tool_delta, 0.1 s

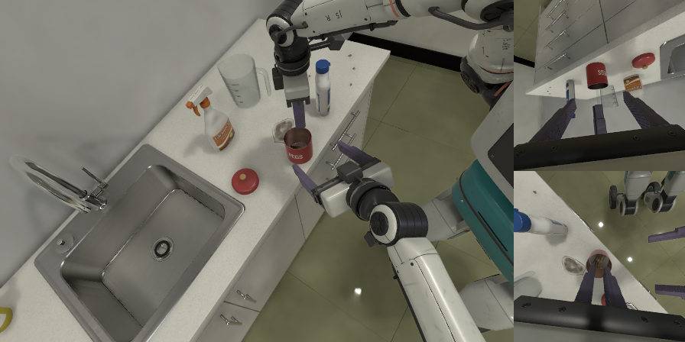R -11 561 463, -1 100 0, 3 0 -100, 19. L 26 566 343, -36 50 79, -91 0 -41, 105. Camera 1554, -18 85 49, 98 21 0

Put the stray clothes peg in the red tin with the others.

R504501487500501500532 L500500500500500500500
